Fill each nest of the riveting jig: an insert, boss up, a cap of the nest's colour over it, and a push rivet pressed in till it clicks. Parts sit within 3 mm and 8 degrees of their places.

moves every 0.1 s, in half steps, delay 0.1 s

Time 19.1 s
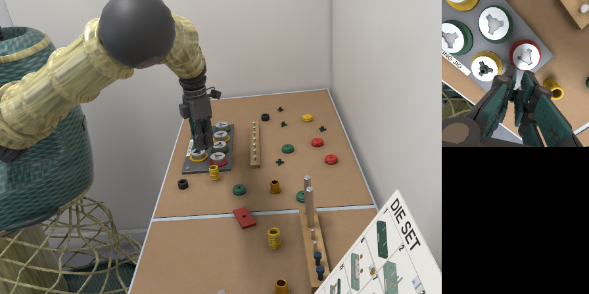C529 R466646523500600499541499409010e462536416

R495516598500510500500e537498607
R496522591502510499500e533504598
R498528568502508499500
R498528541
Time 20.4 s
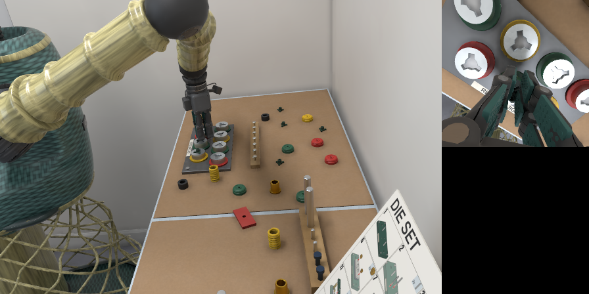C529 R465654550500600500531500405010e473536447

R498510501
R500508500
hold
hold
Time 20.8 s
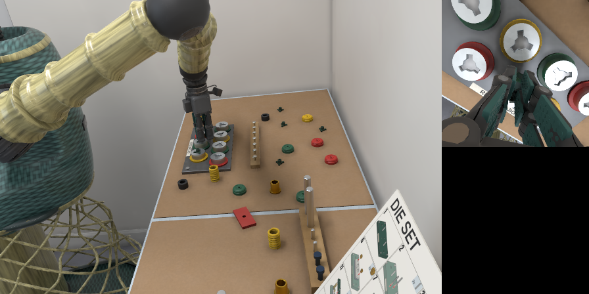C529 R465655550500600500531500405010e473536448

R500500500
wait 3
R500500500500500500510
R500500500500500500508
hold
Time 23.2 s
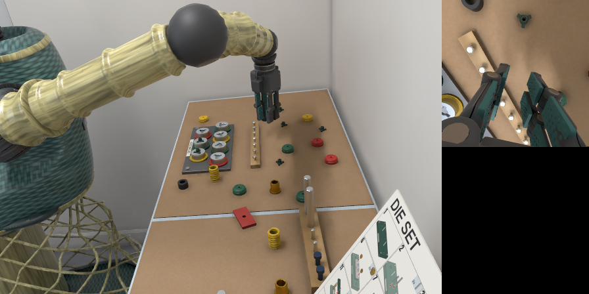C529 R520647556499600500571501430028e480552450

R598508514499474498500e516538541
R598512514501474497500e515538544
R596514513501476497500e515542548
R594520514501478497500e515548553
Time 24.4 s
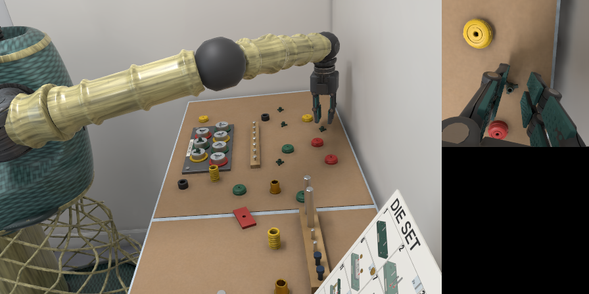C529 R563656561500600500592500461028e487574472

hold
hold
R499498503
hold
hold
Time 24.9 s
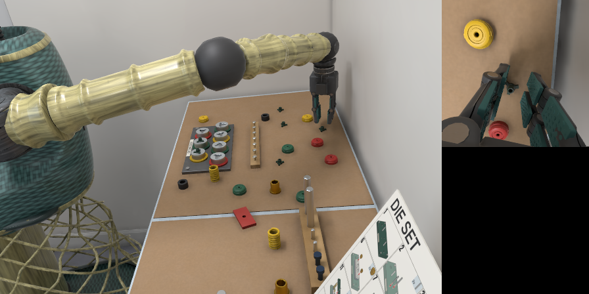C529 R563657561500600500592500461028e487573472

hold
R497514499500500500489
R496526497
R497528499
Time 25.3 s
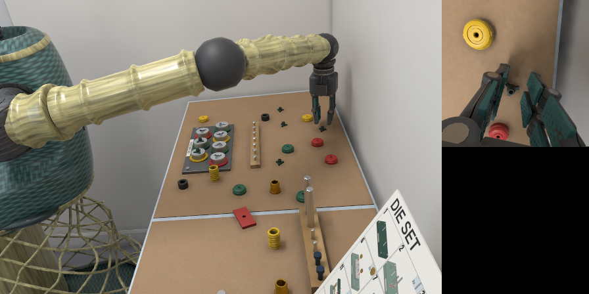C529 R563659561500600500592500461022e487574472

R498520501
R498510501
hold
R500498500500500500483
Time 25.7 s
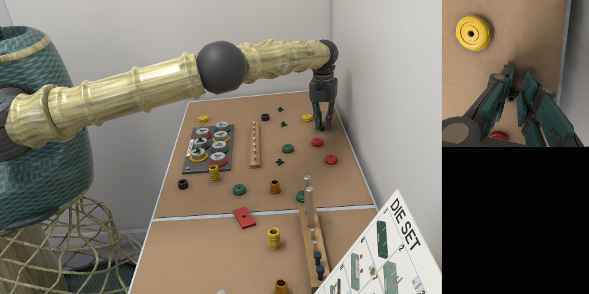C529 R563662561500600500592500461017e488576472

hold
hold
hold
hold
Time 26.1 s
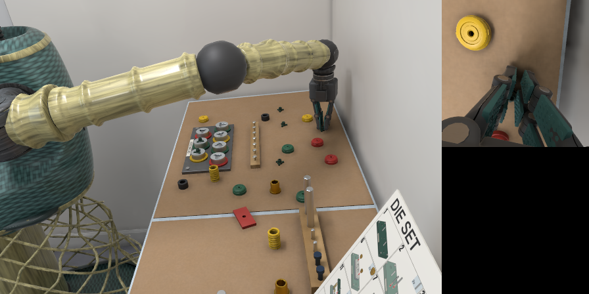C529 R563662561500600500592500461010e488576472

hold
R500488500
R496476500
R471462495500498500500e495472471
R443456488500494500500e493462450
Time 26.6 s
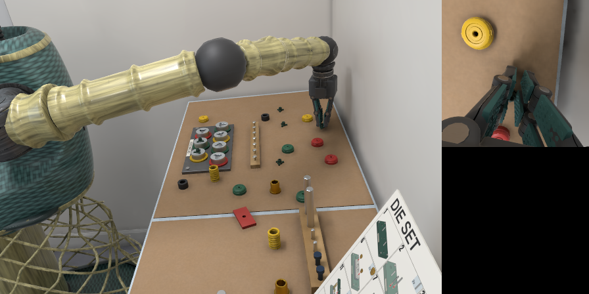C529 R562659561500600500592500461010e487574472

R421460485500492500500e490456440
R404470487500490500500e488456439
R399480490501488502500e488460448
R397484491499488503500e488468453
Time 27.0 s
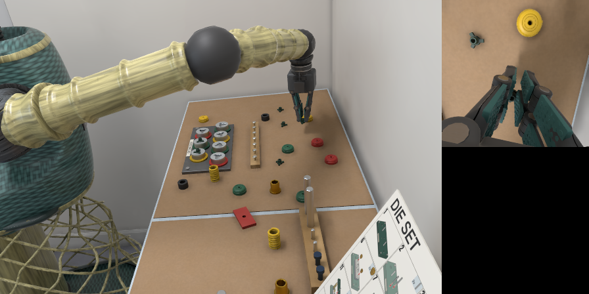C529 R543651558501600500594499467010e485564459

R397488495499488503500e488472461
R397490500499488503500e488472470
R396492502499488503500e489478474
R395492505501488502500e491480482
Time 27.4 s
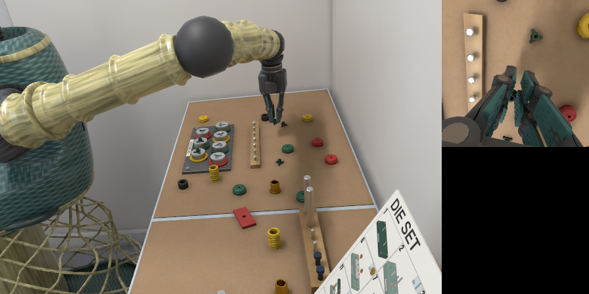C529 R521649558501600500597499476010e482557450

R395496509501486502500e492480493
R395498514499486503500e494480501
R395500518499488503500e495484509
R398502519498488501500e497486517
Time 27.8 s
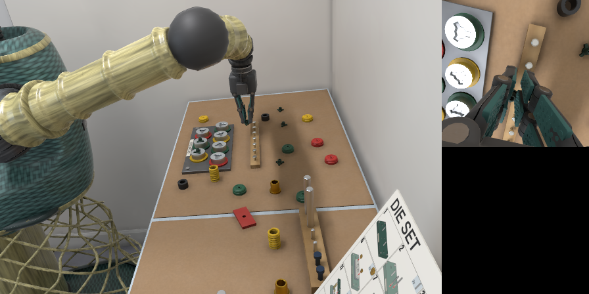C529 R498648560501600500599500486010e480552448

R399504521500488500500e497486521
R399506526501488502500e499488530
R403510530501488502500e502492539
R410514531499490503500e504496545
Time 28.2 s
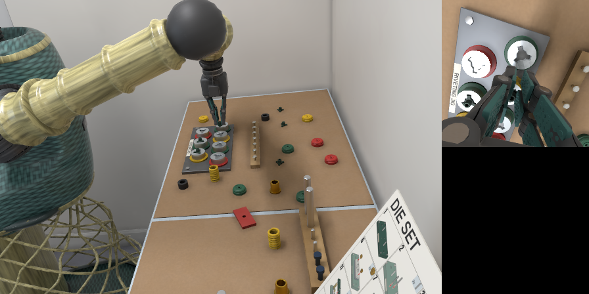C529 R476649565501600500600499495010e479548453

R429518524499494503500e504502540
R454520516500496500500e504506527
R479514508e503506514
hold
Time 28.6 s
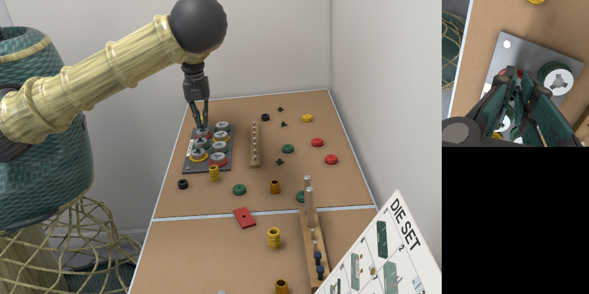C529 R462653570501600500600499500010e480548461

R500500500
hold
hold
R500502500
R501506502
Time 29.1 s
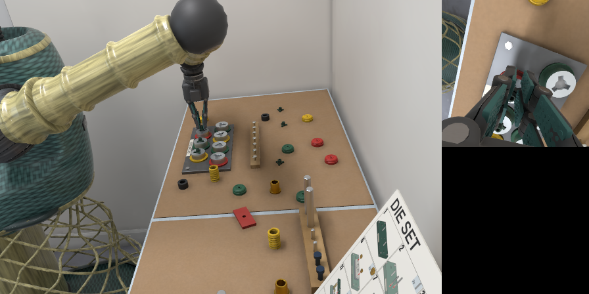C529 R462653570500600500600500499010e480548462

R501508502
R500510500
R500510500
R498508501
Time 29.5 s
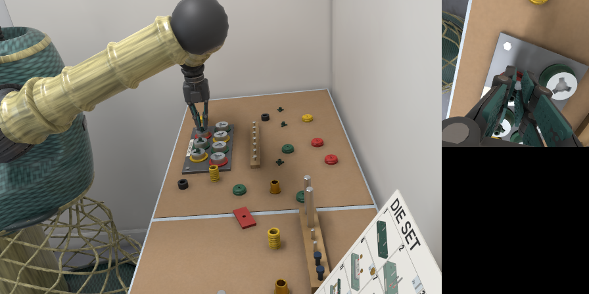C529 R462655570500600500600500499010e481549462

R500506500
hold
hold
R500500500
hold
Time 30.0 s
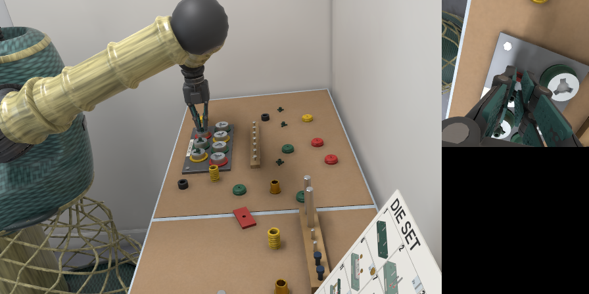C529 R462656570500600500600500499010e481549463

hold
hold
R500500500500500500510
R500500500500500500508
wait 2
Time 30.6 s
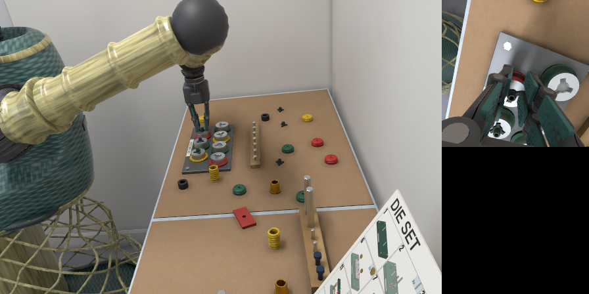C529 R462656570500600500600500499018e481549463

R500496500
R498488501
R508480503500502500500
R538478504500510500500e498498487
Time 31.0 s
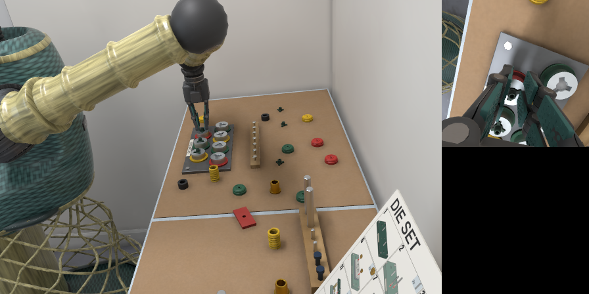C529 R462654570500600500600500499018e480548462

R568482507500520500504e502504486
R588488506500528500500e503506492
R594492509500530500503e503508496
R592496510500532500500e504510503
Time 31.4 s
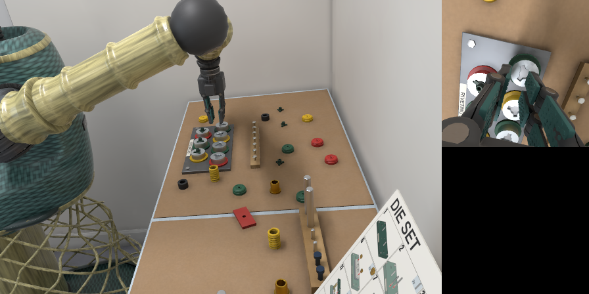C529 R478650572500600500599500483025e480549460

R591498508500534500503e504510507
R589500508499532498500e504510513
R585504509499532498500e504512513
R587504508501534497500e505512515
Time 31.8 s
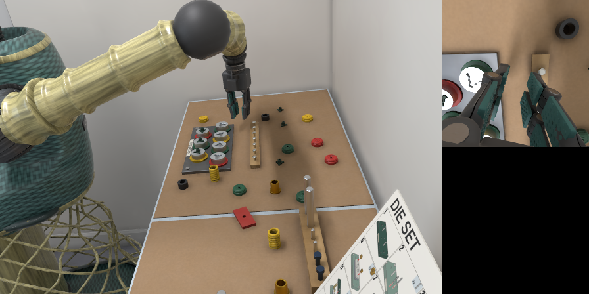C529 R498650573499600500591500459028e481551462

R587506508502534499500e506514521
R589508509500532500500e507518523
R589512509499532498503e507522528
R591516508499530498503e508528530
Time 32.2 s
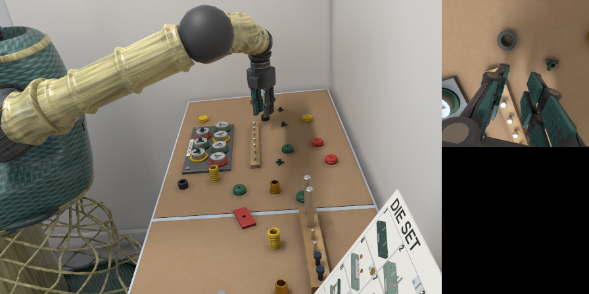C529 R518651575499600500578501437029e483555466

R582520508501526497500e509530531
R559524506501520497500
R533524504499512498500
R514512502
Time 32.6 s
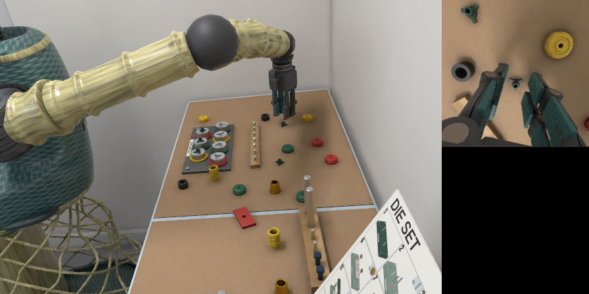C529 R534656576499600500565500424031e485561473

R503504501
hold
hold
R500512500502500499487
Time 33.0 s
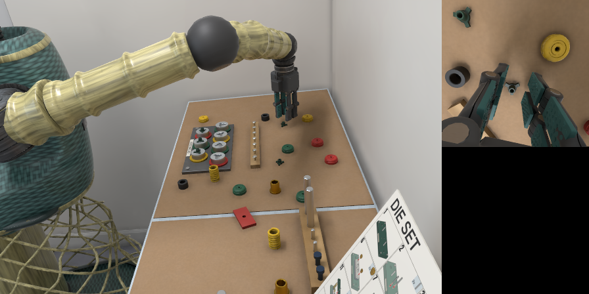C529 R535657576500600500564500424031e485562474

R498524501
R497526499
R500520500
R500510500
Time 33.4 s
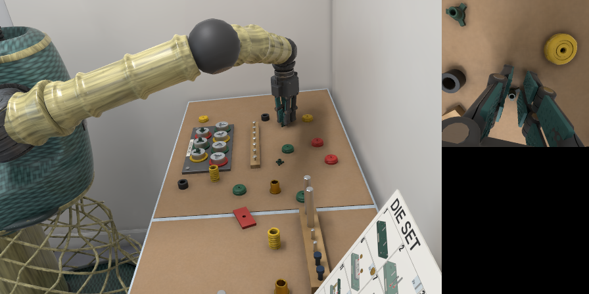C529 R535662576500600500564500424018e485564474

Re502506499
R500500500500500500482
hold
hold
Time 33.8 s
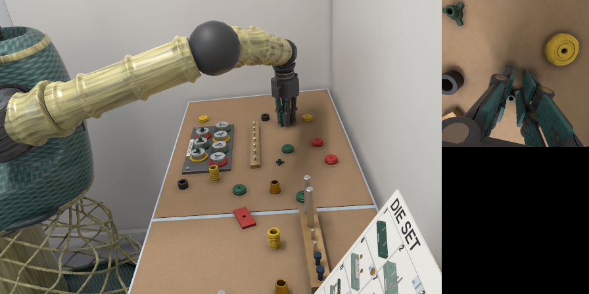C529 R535662576500600500564500424015e485565474

hold
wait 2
R498488501
R494476501
R473462500
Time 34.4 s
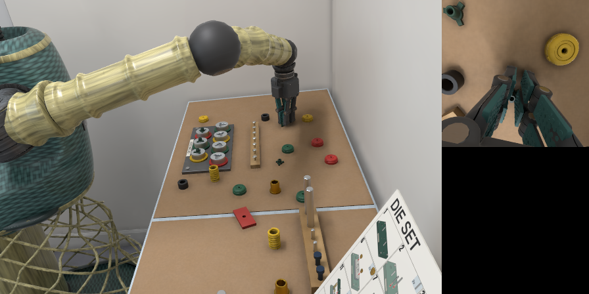C529 R535662576500600500564500424010e485565474

R449456501e491464482
R427460501e489462478
R411470500498498501500e489464478
R404478501e488462481
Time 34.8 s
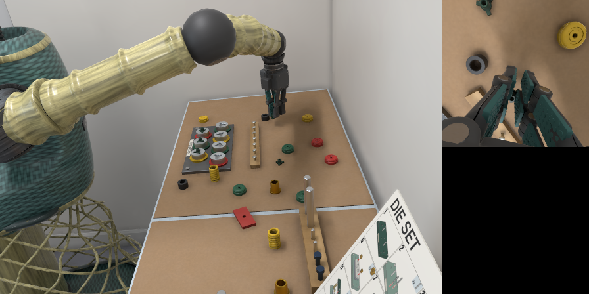C529 R524653576501600501564500423010e483557470

R403482501e488466486
R400488501499498503500e488468490
R402494500e488472495
R403500501e491476500
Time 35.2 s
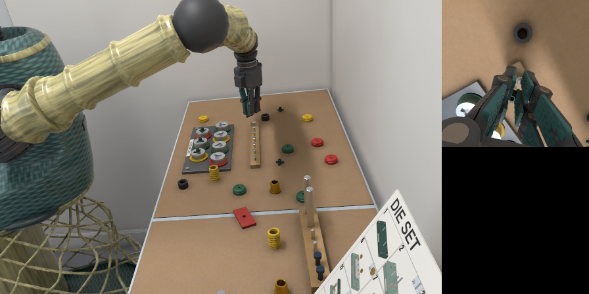C529 R503650576501600500565500424010e480549467

R410508502501498502500e493482504
R434516502e496492506
R458522501e500502509
R480516501e503506505
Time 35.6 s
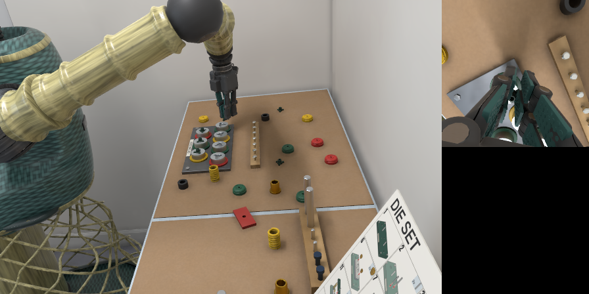C529 R484651577501600500566500425010e479544467

hold
hold
hold
hold
R500504500
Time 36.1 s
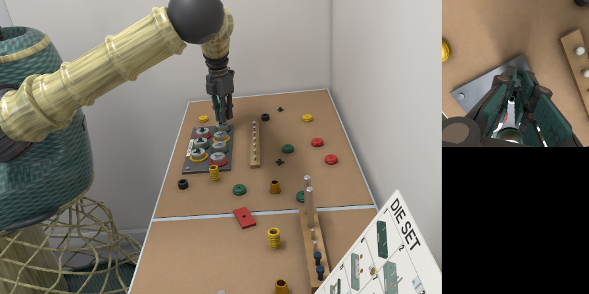C529 R482653577500600500566500425010e479545468

R502506499
R502508499
R500510500
R500512500
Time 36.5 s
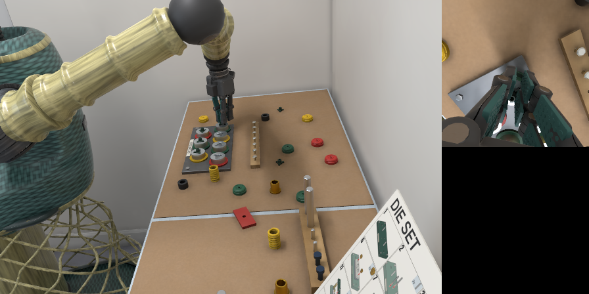C529 R482654577500600501566501425010e479545468

R500508500
hold
hold
R500500500
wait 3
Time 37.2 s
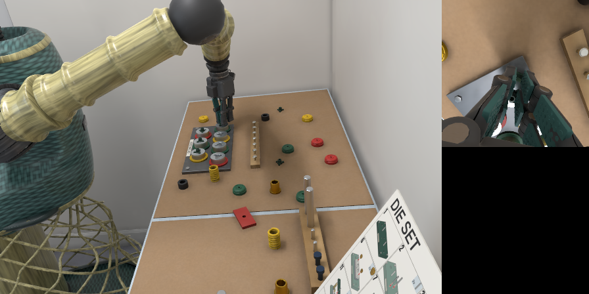C529 R482655577500600500566500425010e479545469

R500500500500500500510
R500500500500500500508
hold
hold
R500498500
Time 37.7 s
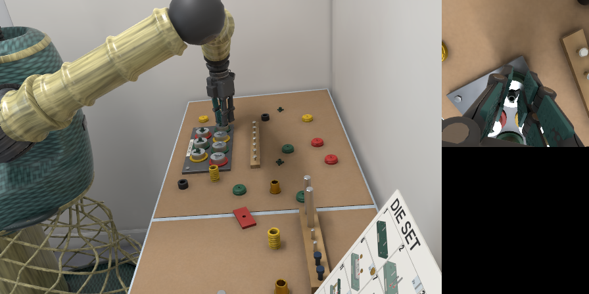C529 R482655577500600500566501425018e479546469

R500490500
R509480505500504500500
R532478515499516498500
R551482526500526500503e500502522
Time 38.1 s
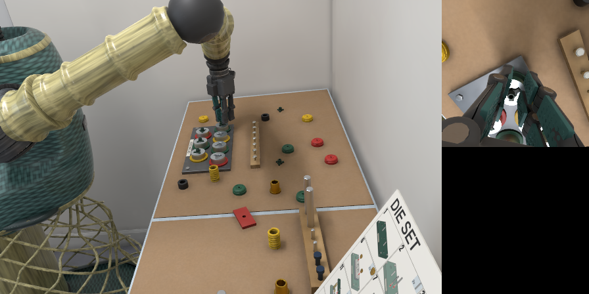C529 R483653577500600500565500424018e479544469

R561488532500530500500e504512527
R562494532500532500506e504512531
R561496528500534500500e503508532
R558498527500534500500e501508533
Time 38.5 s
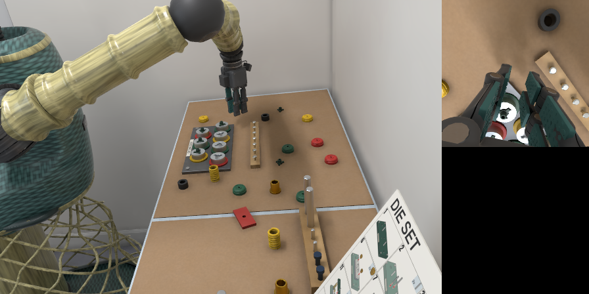C529 R495650583500600500547500412025e479545474

R555500526499532498500e501510533
R554502527499532498505e501512533
R554502527501534497500e502512535
R554502527502534499500e501514533
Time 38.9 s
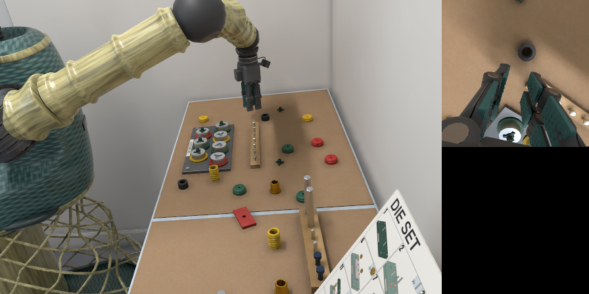C529 R508650589499600500523500403030e480548482

R554504527500532500500e500516536
R555506526499532498500e502520539
R556508528499534498500e500522540
R556512528502532499500e501526542
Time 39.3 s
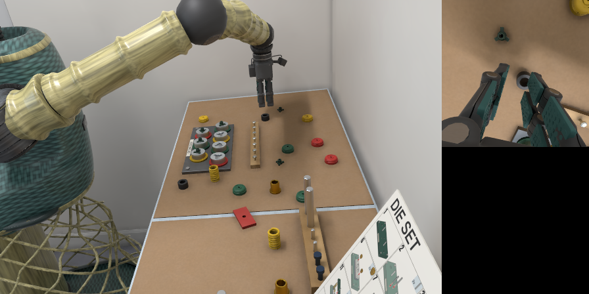C529 R520651595499600500497500400029e480552490

R560516531502532499500e501534547
R556520528499530498500e499536547
R541524520499522498500
R523522511501514497500
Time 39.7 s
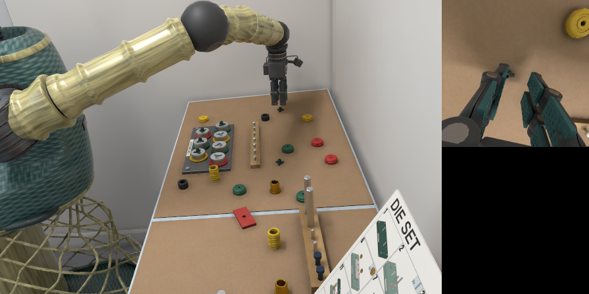C529 R533654601499600500473500404029e480560500

R511512504
hold
R498500501500500500500
hold
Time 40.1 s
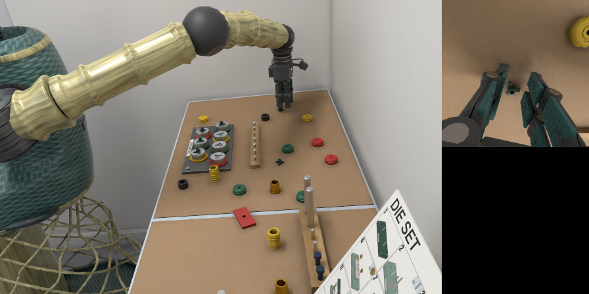C529 R537657602500600500467500406029e480563503

R498504501500500500488
R498516501
R498524501
R498524501
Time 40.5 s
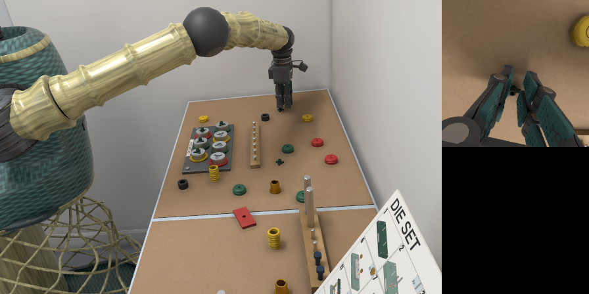C529 R536660602500600500467500406017e480563504

R500516500
R500506500
hold
R500502500500500500483
hold
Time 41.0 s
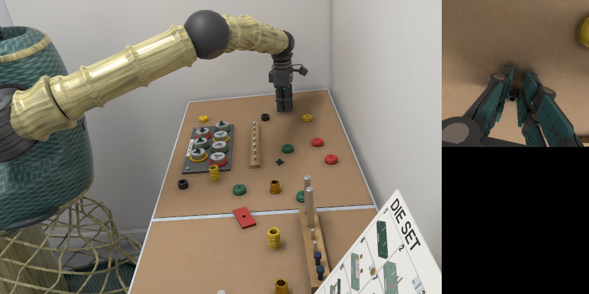C529 R536662603500600500467500406017e480565504

hold
hold
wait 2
R500490500
R496476496e501488488
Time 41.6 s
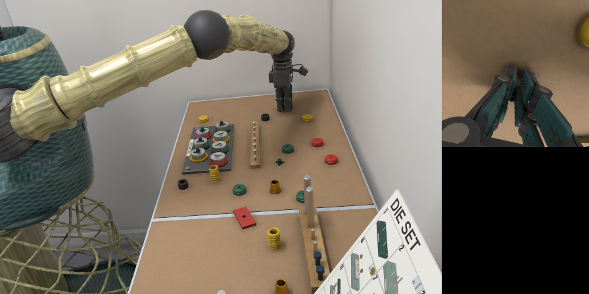C529 R536662603500600500467500406010e480565504

R474462479500494500500e500466464
R451458460500488500500e500446442
R434460443500484500500e499438425
R425470434501482502500e496440419
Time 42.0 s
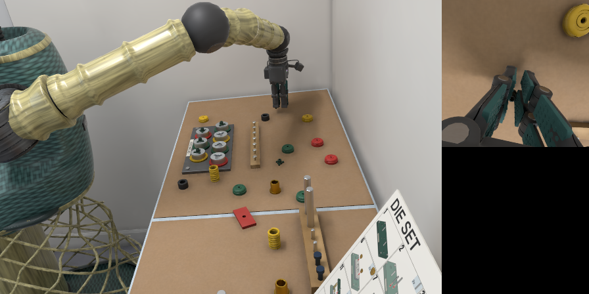C529 R531656598501600500471500404010e480558497

R420480433499480503500e493448419
R419482431499478503500e492454421
R417486432498478501500e490458425
R416490430498478501500e488464426
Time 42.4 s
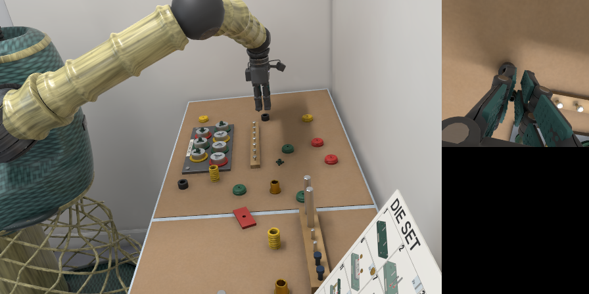C529 R514651584501600501486501401010e479545479

R419494431499478503500e487470428
R419496431499478503500e486472431
R419502431499480503500e486476436
R421508434498482501500e487482442
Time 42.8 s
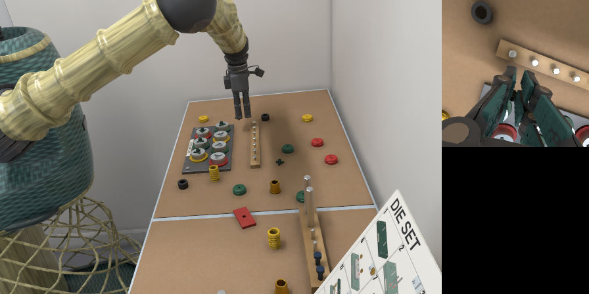C529 R496649569501600501503501400010e475537463

R439518450498486501500
R462524468499492503500
R481516485499496503500
hold
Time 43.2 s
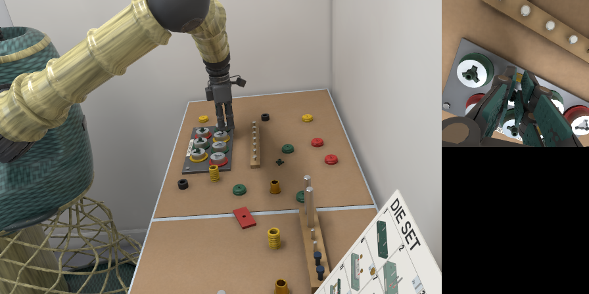C529 R482653558500600500513500401010e473535454

hold
hold
hold
R500504500
R500506500
